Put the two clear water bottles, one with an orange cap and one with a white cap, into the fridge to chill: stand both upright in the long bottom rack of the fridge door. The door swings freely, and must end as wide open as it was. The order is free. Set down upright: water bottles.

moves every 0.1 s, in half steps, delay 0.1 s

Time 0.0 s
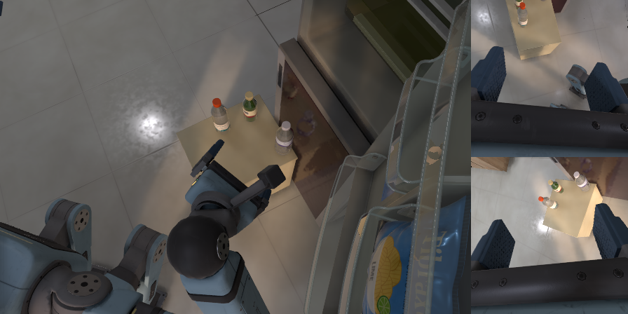C569 R494635294525559577574539446094e505690206 L361635378576565501508492401094e257676385

hold
R500496500 L500496500
R500488500e500488500 L500488500e500486500
R500474500e502478504 L500474498e500474500
R500464500e502466504 L500464498e500462500
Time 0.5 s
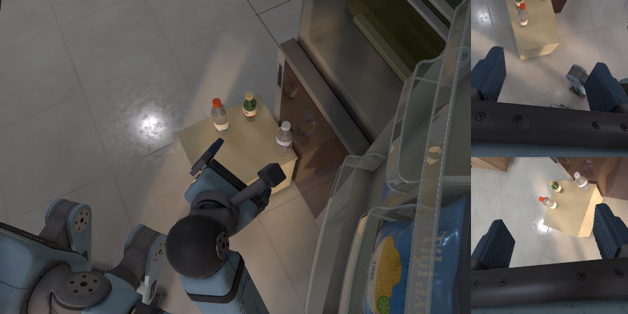C569 R494631294525559577574539446094e504687206 L362631378576565501508492401094e257673385

R500454500e498452494 L500454500e502456500
R500448500e494442488 L500448502e504452500
R498450500e496446492 L500452500e502454500
R500454500e498452496 L500454500e500456500
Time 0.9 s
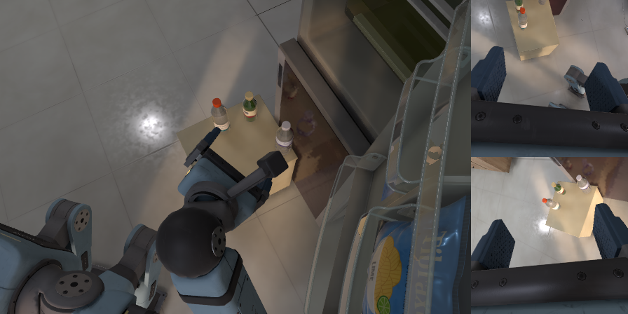C569 R494620294525559577574539446094e504675204 L361620378576565501508492401094e257663385

R500458500e500458500 L500458500e500458500
R500460500e502462502 L500460500e498458500
R500460500e502464504 L500460500e498458500
R500458500e500460502 L500458500e500458500
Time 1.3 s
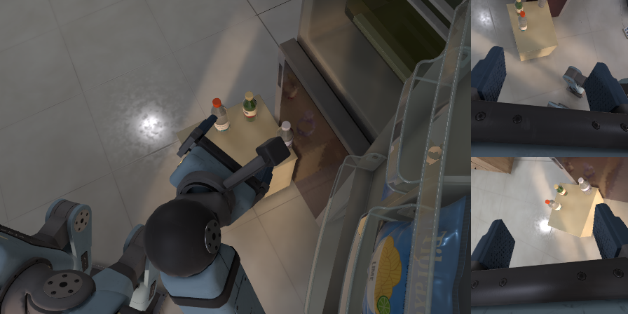C569 R494611294525559577574539446094e504665204 L362611378576565501508492401094e257653385

R500460500e500460500 L500460500e500460500
R500460500e500458500 L500460500e500460500
R500460500e500462502 L500460500e500460500
R500460500e500460502 L500460500e500460500
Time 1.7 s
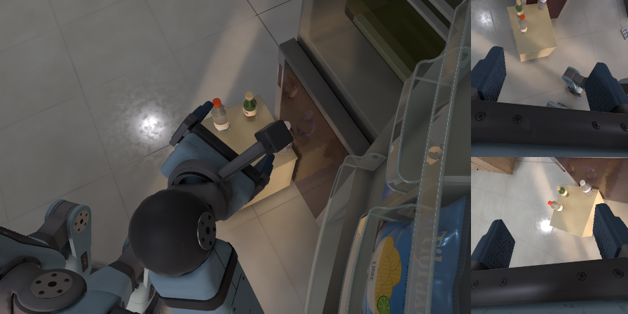C569 R494601294525559577574539446094e504656204 L362601378576565501508492401094e257644385

R500462500e500462500 L500462500e500462500
R500468500e502472506 L500468500e498466500
R500478500e506488516 L500478500e496474502
hold
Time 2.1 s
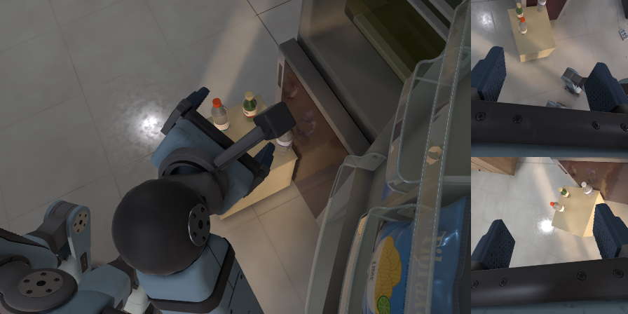C569 R494595294525559577574539446094e505650206 L361595378576565501508492401094e257637385

hold
hold
hold
hold
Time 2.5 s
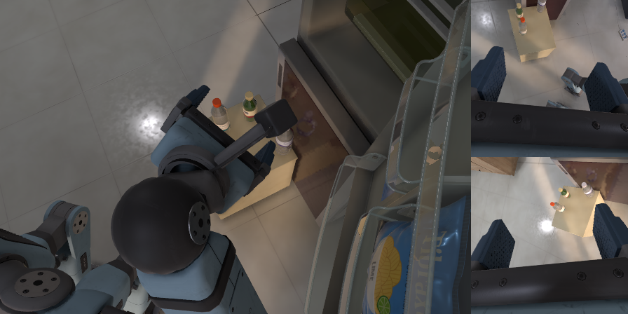C569 R494595294525559577574539446094e505650207 L361595378576565501508492401094e257636385

R500512512
R497526526500498498500
R497542542502496496500
R496556554504494494500
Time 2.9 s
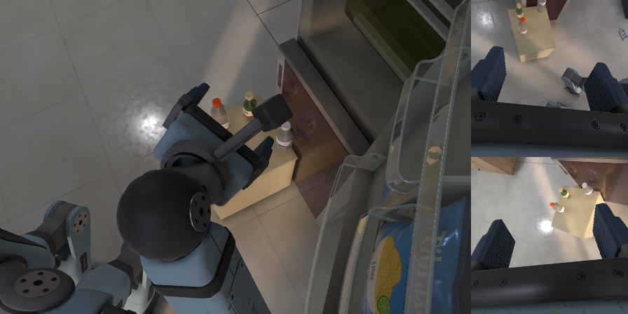C569 R493601300525558577576538447094e506654209 L361595378576565501508492401094e257636385

R494568562504494492500e507560542
R492576568502494492500e505562540
R490578568502492494500e501562534
R488578568504492494500
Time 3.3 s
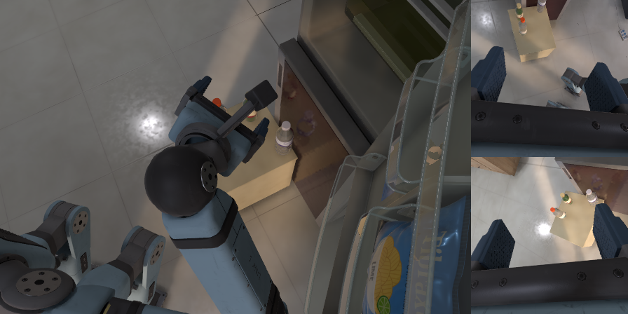C569 R492617314523555580580535452094e506668218 L362595378576565501508492401094e257637385

R488580566504494492500
R488582564504494492500
R488582564504492492500
R488582564502492492500
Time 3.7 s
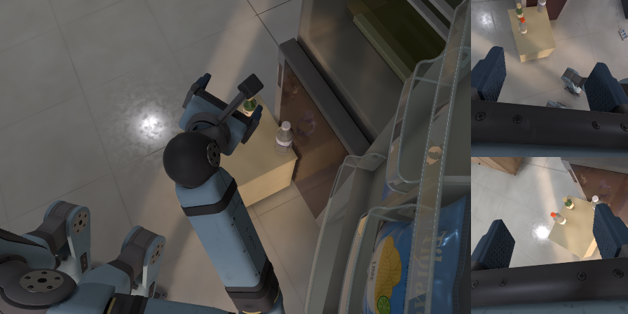C569 R489636329522551583585532458094e505680222 L362595378576565501508492401094e257636385

R486582560502494492500e487548520
R486584558504494492500
R486586558504492494500
R486588558504492494500 L500500500
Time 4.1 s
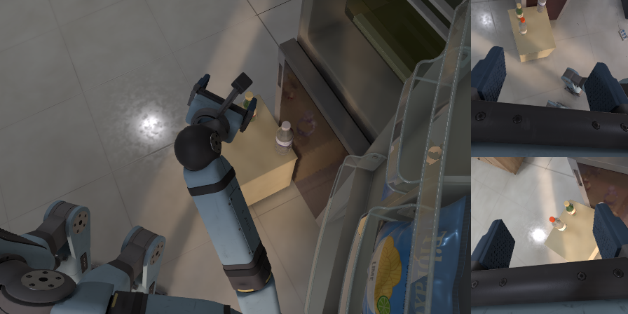C569 R486657344520548586589527464094e502691226 L362595378576565501508492401094e257636385

R484586556504494492500e479556521
R482588554502494492500e477558521
R483588552502492492500e473556519
R485590552504492492500e472554517
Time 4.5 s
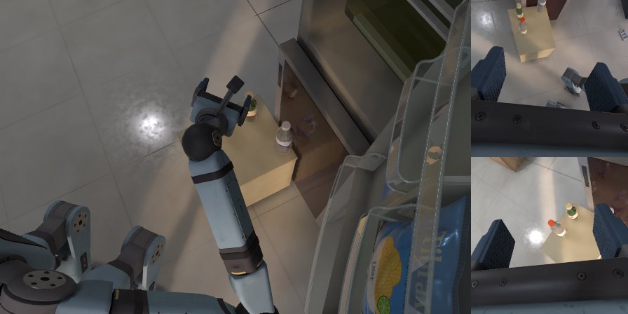C569 R482677357518544588593522469094e497703231 L362595378576565501508492401094e257636385

R483590550504492492500e470554515
R481592547504494492500e468552515
R481592545504494492500e468550515
R481592543502492494500e466548515
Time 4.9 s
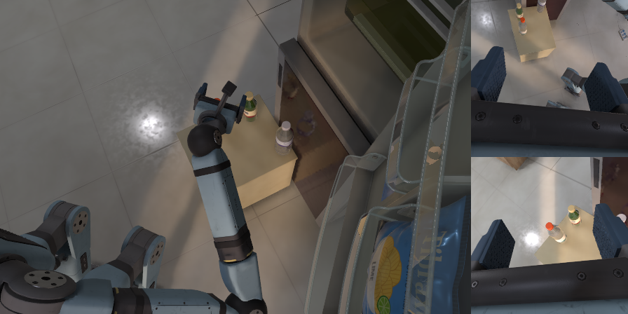C569 R478698367516541590595517475094e490715234 L361595378576565501508492401094e257636385

R481592543502492494500e464546515
R479594541504494492500e464544515
R477596539504494492500e464544515
R479594539504492492500e462540515
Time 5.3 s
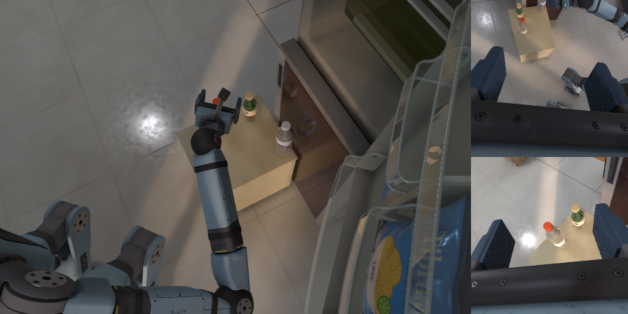C569 R473719377513538592597512481094e481725238 L361595378576565501508492401094e257637385

R479594537504492492500e462538517
R477596535502494492500e462536517
R475596533502494492500
R475596531504494492500e477520519
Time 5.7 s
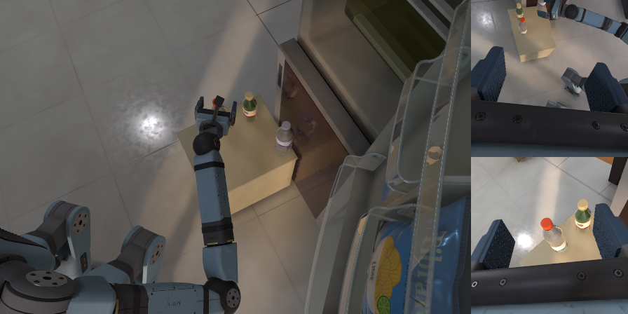C569 R468741385510534593599506487094e473733242 L361595378576565501508492401094e257636385

R477596531504492494500e477518521
R477594529502492494500
R477586523502494494500
R481572519502496494500
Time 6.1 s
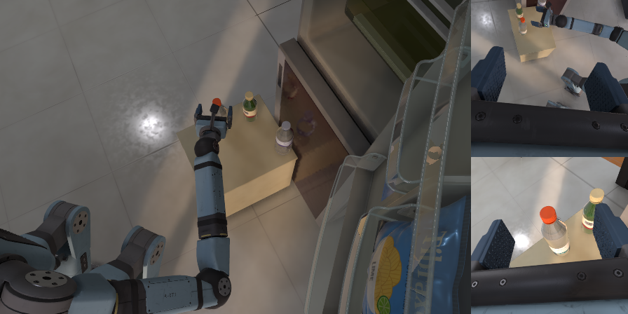C569 R464759391507532594600502491094e466738247 L362595378576565501508492401094e257636385

R486554514502496496500e484510516
R490534508e494502512
R496516504500500498500e496502506
Re498502502
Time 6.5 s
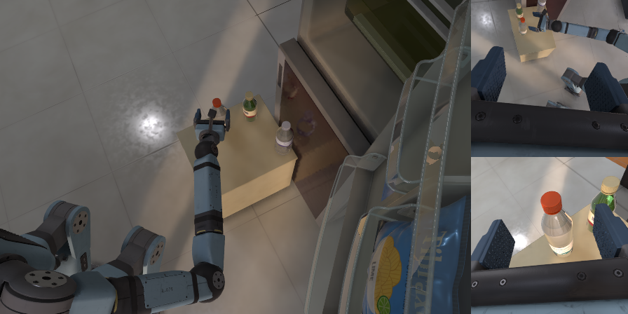C569 R461767393507531595600500493094e463740250 L361595378576565501508492401094e257636385

hold
hold
R502516506
R502534514
R501554524
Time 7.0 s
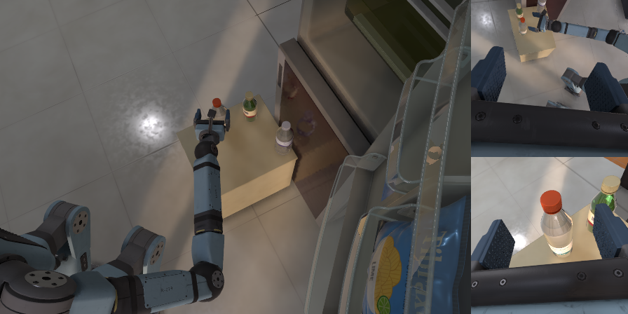C569 R461771394507531595600500493094e462741252 L361595378576565501508492401094e257636385

R503570532
R503584536
R503588540
R503578542
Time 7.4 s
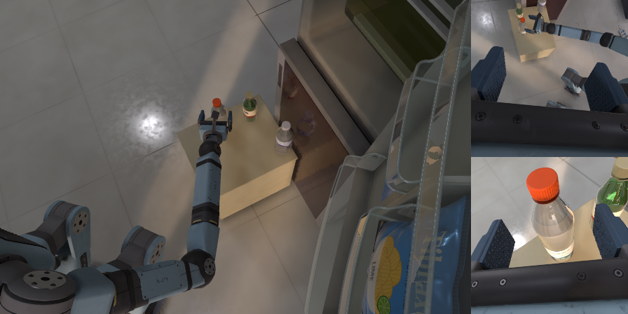C569 R462786401506531595600500493094e453743264 L362595378576565501508492401094e257636385

R503562540
R503542532
R501526524
R502512512
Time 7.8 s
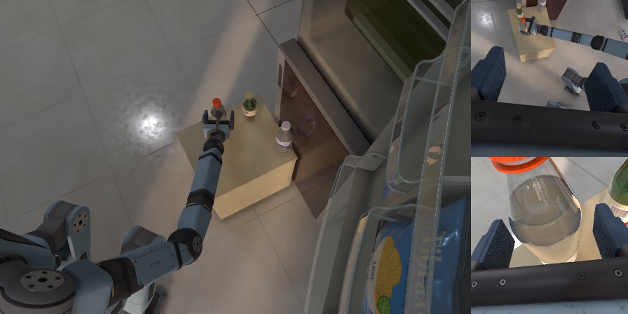C569 R463799409506530595600500493094e445742277 L362595378576565501508492401094e257636385

hold
R500500500
R500500500500500500460
R500500500500500500460
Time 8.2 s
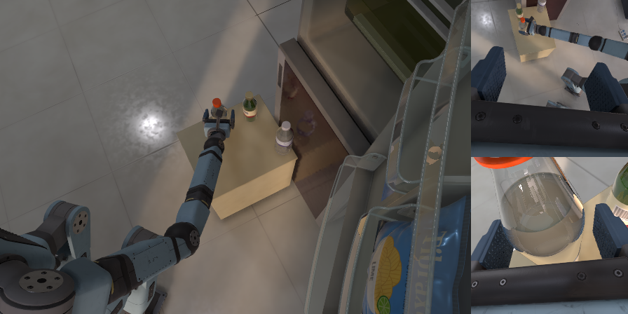C569 R463799410507531595600500493094e445742278 L361595378576565501508492401094e257636385

R500500500500500500460
R500500500500500500460
R500500500498498500490
R500500500500498500490
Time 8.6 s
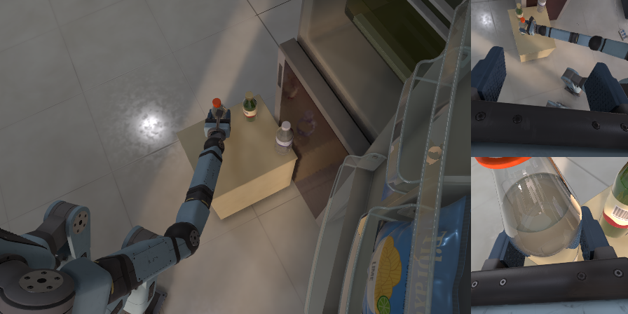C569 R463799410506531595600500494060e446742278 L362595378576565501508492401094e257636385

R500500500500500500490
R500500500500500500490
hold
hold
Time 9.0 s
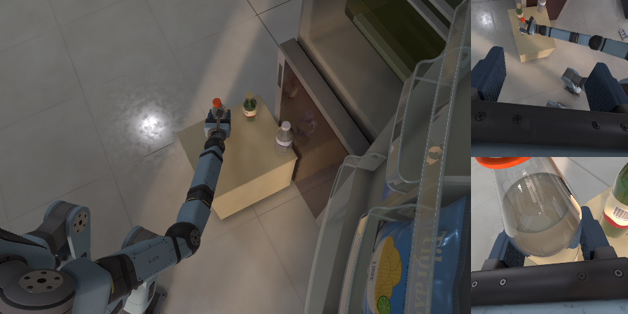C569 R463799410506531595600500494061e446742278 L362595378576565501508492401094e257636385

hold
hold
R500484500
R500464500
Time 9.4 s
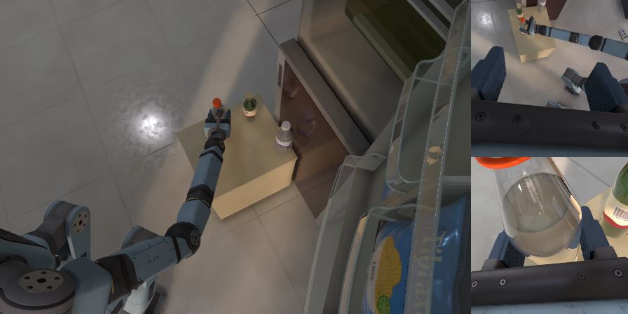C569 R463799410506531595600500494060e446742277 L362595378576565501508492401094e257636385

R500436502
R500416500
R502402498500502500500e549484469
R504396496e545484471
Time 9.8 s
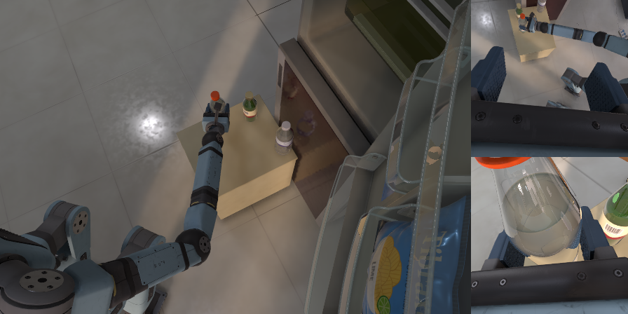C569 R463782410507532595600500493060e456739270 L362595378576565501508492401094e257636385

R508392488502504500500e541486467
R517394478502508500500
R525400467502512500500
R531406457502516500500
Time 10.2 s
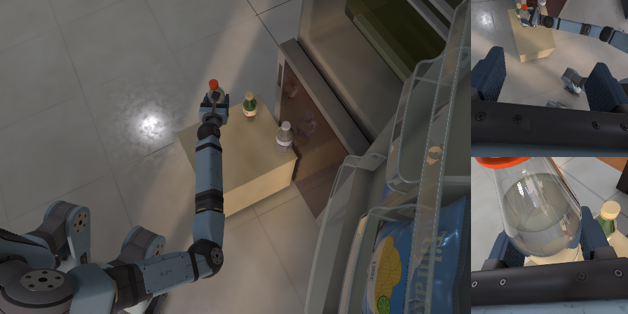C569 R467757404514532594599500486060e465736262 L362595378576565501508492401094e257636385

R538414447502520500500e503510450
R542416439502524500500e497514448
R544422435502526500500
R548422435502526498500
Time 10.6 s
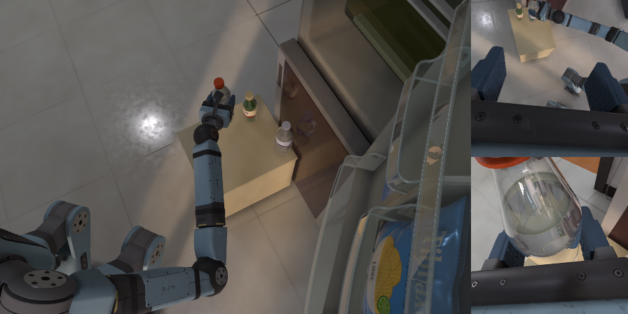C569 R476740390530532590595500468060e466738251 L362595378576565501508492401094e257636385

R548424435502524498500
R546424435502524500500e505500464
R546424435502526500500
R546424433502526500500
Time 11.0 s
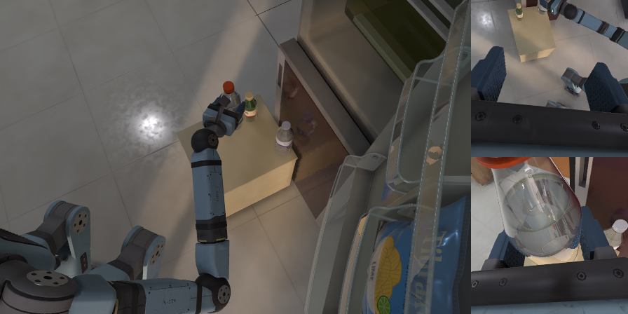C569 R486723375546532583587500451060e468737242 L362595378576565501508492401094e257636385

R546424433500526498500
R546424433500526498500e513490478
R546422433502526500500e513490480
R546422433502524500500e516486482
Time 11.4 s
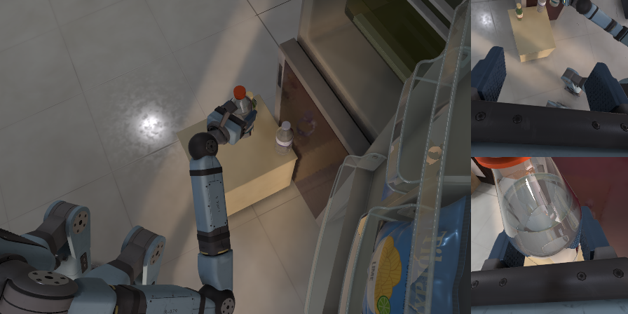C569 R495707360561531573577500436060e472734236 L362595378576565501508492401094e257636385

R546424431500526498500e518484485
R546424431500526498500e518482489
R546424431502526500500e520482491
R546424431502526500500e522480493
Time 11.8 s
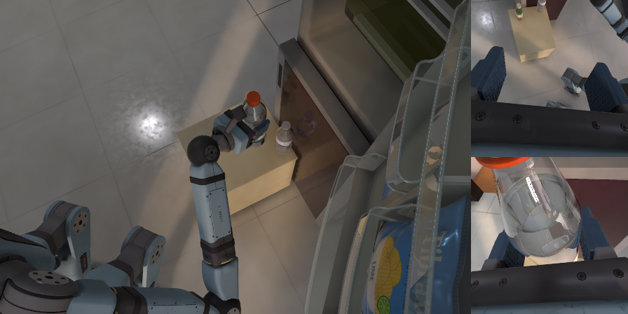C569 R504692347572531562565500424061e476730233 L362595378576565501508492401094e257636385

R546424431500526498500e524476497
R546422431500526498500e526474499
R544422431500526500500e526472501
R544422431500526500500e528470501
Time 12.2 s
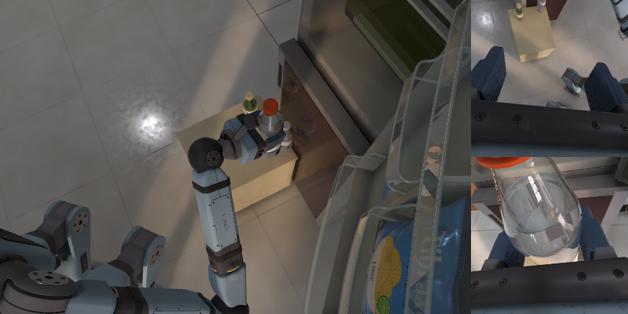C569 R513676332583531547550499413061e482724232 L362595378576565501508492401094e257636385

R548424431502528498500e528468503
R552428431502532498500e530466507
R556432438500534500500e532462511
R558440446500536500500e530460513
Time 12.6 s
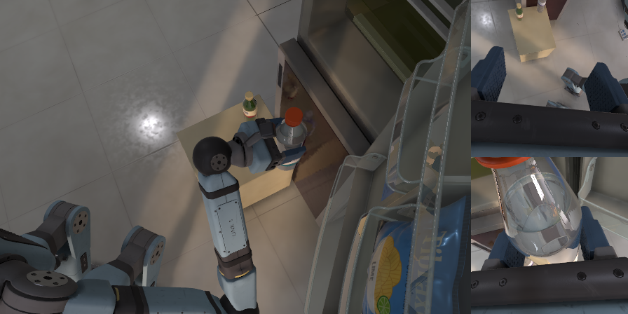C569 R525659316592531524526500403061e488717233 L362595378576565501508492401094e257636385

R551454457500534500500e526464513
R543468469500528500500e520472513
R533478481500520498500
R520486491500512498500
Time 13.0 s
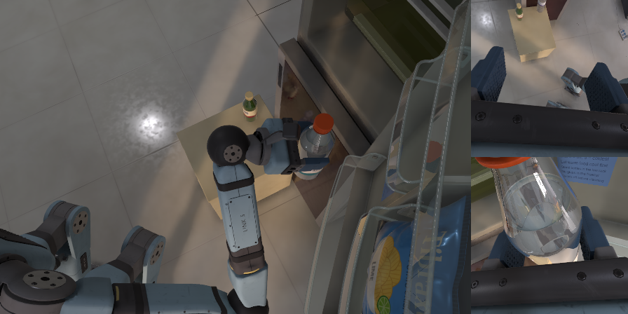C569 R533654310595531508508499400060e493710236 L362595378576565501508492401094e257636385

R508492494500506500500
hold
hold
hold
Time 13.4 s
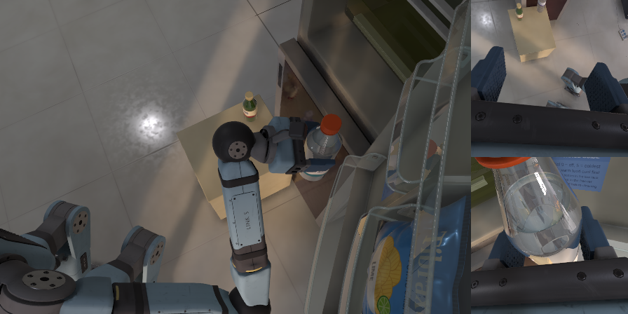C569 R535653309595531505506499400060e493709236 L362595378576565501508492401094e257636385

R518492495502506498500
R538486489502510498500
R552490483500510500500
R559494478500510500500
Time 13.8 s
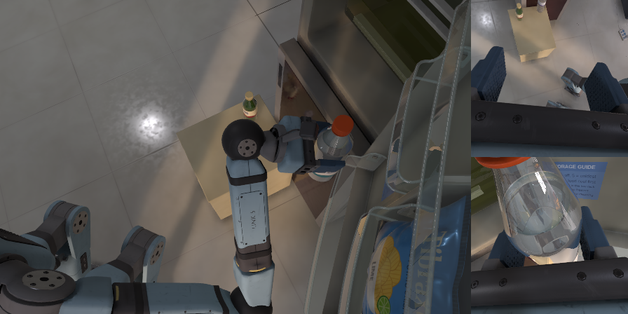C569 R542652307595531500500500400060e495707236 L362595378576565501508492401094e257636385

R563496476500510500500e504494492
R561496476500510498500
R551500481
R540504485500502500500
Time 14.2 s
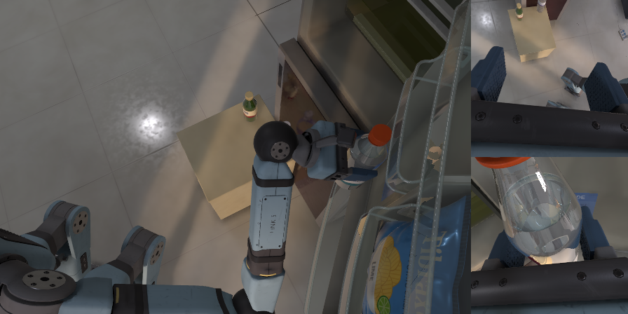C569 R557652302595530494493500400060e496705233 L362595378576565501508492401094e257636385

R526512489
R514522494
R504534498
R500542500
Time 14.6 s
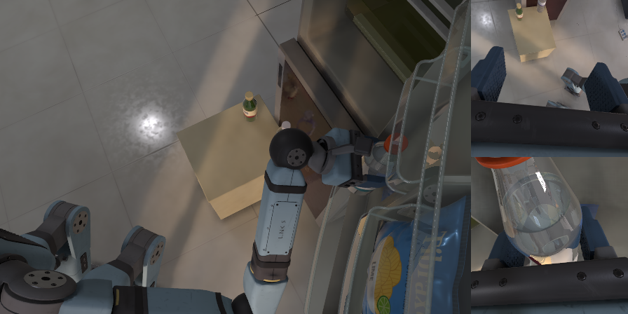C569 R560657301595531493493500400060e494708231 L362595378576565501508492401094e257636385

R498546502
R498544502e480528493
R498536502
R498528500
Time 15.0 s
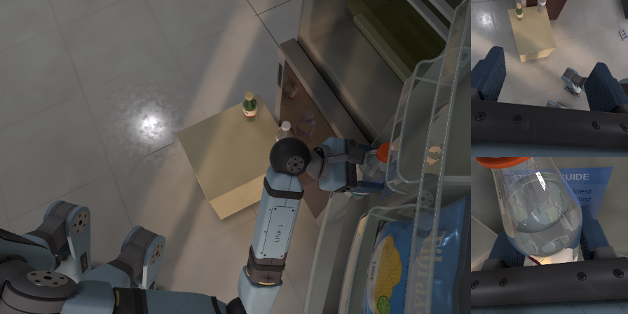C569 R560668301595531493493500400060e490713229 L362595378576565501508492401094e257636385

R498518500
R498510500
R498506500
hold
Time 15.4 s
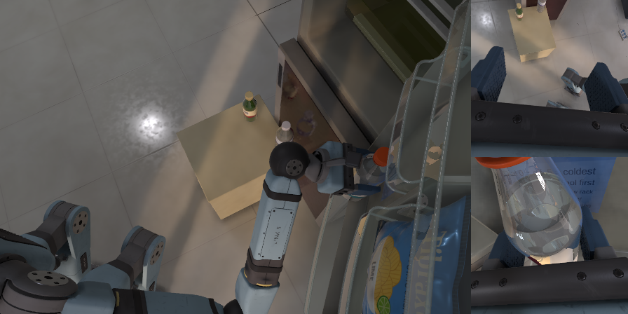C569 R560671301595530493493500400060e489715228 L361595378576565501508492401094e257636385

R500504500
hold
hold
R500500500500500500500
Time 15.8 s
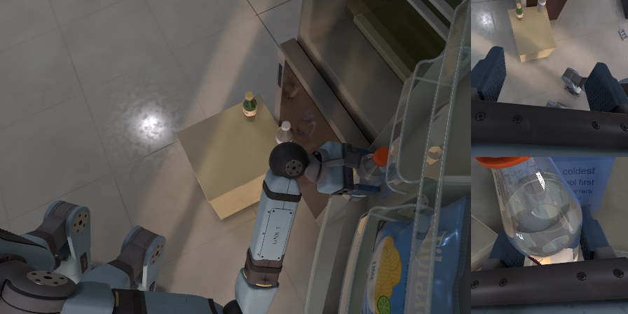C569 R560671301595530493493500400060e489715228 L361595378576565501508492401094e257636385

hold
hold
hold
R500498500
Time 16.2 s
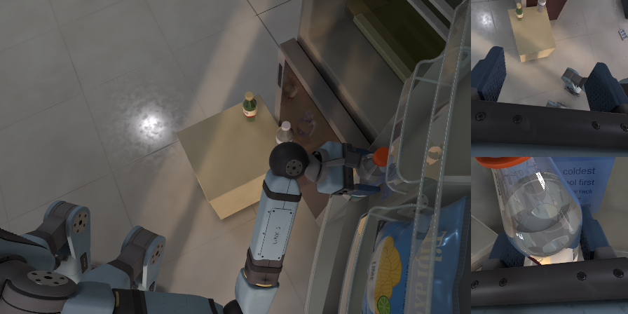C569 R560671301595530493493500400060e489715228 L361595378576565501508492401094e257636385

hold
hold
hold
hold
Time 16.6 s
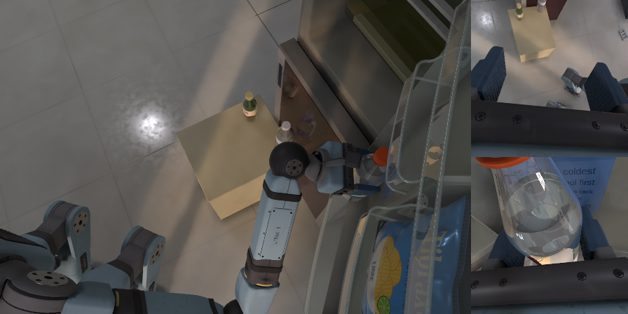C569 R560671301595530493493500400060e489715228 L362595378576565501508492401094e257636385

hold
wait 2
R500500500500500500514
hold
hold
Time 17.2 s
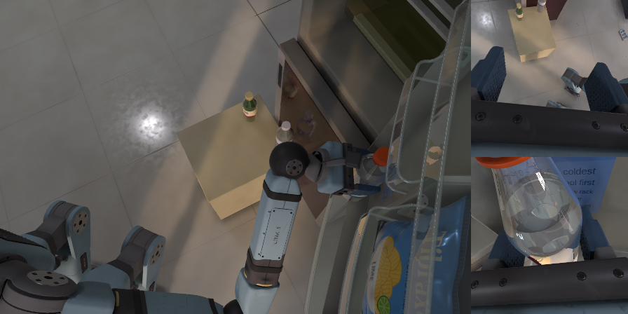C569 R560671301595531493493500400073e489715228 L362595378576565501508492401094e257636385

R500500500
R498500500
R484502502
R466504503
